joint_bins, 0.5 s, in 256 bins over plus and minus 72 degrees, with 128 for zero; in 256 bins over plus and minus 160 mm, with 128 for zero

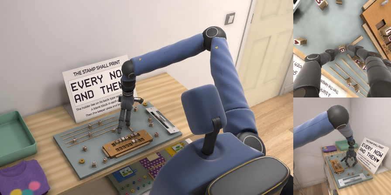R joints 119 25 -126 104 -62 20 29, 765 -114 52, -1 0 -100, -74 68 1, 73, tips 0 -20 177, 15 24 178, -15 126 155. Torso joints 551. Base. Camera -498 650 1310, 66 -46 -60, -54 -84 6

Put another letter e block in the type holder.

128 128 128 128 128 128 128 108 128 131 128 128 120 128 128 128 128 128 128 128 128
